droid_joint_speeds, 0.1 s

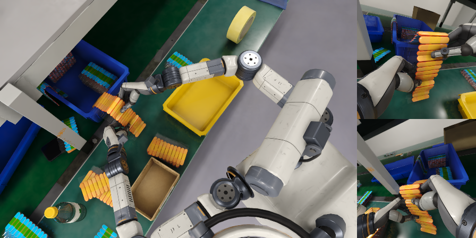R joints 91 -2 -90 65 -101 28 -101, 509 264 975, -20 79 -58, 97 24 0, 0, tips 15 40 124, 21 52 126, 4 54 125, -13 47 121, -27 49 109. L joints 82 89 -97 107 101 -17 46, 484 283 884, 28 -72 -64, -93 -37 0, 0, tips 16 -40 123, 24 -52 125, 4 -53 125, -13 -47 121, -27 -50 109. Torso joints 468. Camera 101 311 1796, 28 -21 -94, -61 -79 -1

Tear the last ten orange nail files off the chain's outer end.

[0.00, 0.00, 0.00, 0.00, 0.00, 0.00, 0.00, 1.00, 0.000, 0.000, 0.000, 0.000, 0.000, 0.000, 0.000, 0.000, 0.000, 0.000, 0.000, 0.000, 0.000, 0.000, 0.000, -0.01, -0.01, -0.01, 0.01, -0.07, 0.02, 0.07, 1.00, 0.000, -0.012, -0.008, -0.005, 0.014, 0.000, 0.000, 0.000, 0.000, 0.000, 0.000, 0.000, 0.000, 0.000, 0.000, 0.000]
